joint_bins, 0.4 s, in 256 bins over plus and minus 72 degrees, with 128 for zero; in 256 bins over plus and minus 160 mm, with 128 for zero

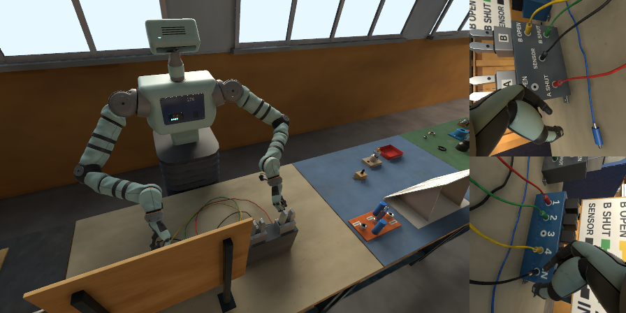R joints 33 44 -48 104 28 -76 31, 522 -222 98, 38 -51 -77, 78 63 -4, 15, tips 12 20 105, 13 58 105, 6 36 62. L joints 28 58 -45 105 29 -61 27, 517 318 97, 38 52 -77, -79 62 3, 14, tips 13 -21 105, 13 -58 105, 5 -36 62. Torso joints 344. Base. Camera 957 -119 863, -71 30 -64, 37 93 3

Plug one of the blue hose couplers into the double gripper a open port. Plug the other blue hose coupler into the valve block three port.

122 126 137 121 121 114 143 47 128 128 128 128 128 128 128 128 128 126 116 135 120 120 103 148 45 128 128 128 128 128 128 128 128 128 128 128 128 128
